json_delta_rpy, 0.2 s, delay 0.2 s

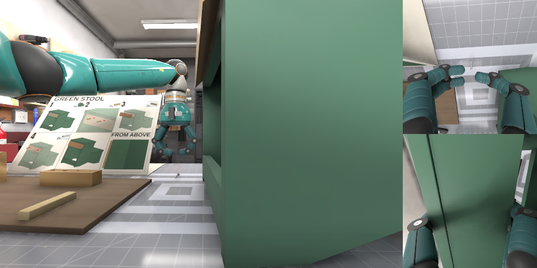R 532 23 1232, -36 93 -1, 0 -1 -100, 95, tips 0 -58 149, 12 49 146, -12 59 149. L 586 304 1018, 0 0 -100, 30 -95 0, 16, tips 0 17 129, 12 -16 130, -12 -16 131. Base. Head 25 0. Camera 189 39 1081, 91 42 0, 42 -91 0

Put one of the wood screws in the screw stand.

{"right": {"grip": 0.63}, "left": {"position": {"x": -0.4, "y": -0.5, "z": -3.2}, "grip": 0.12}}
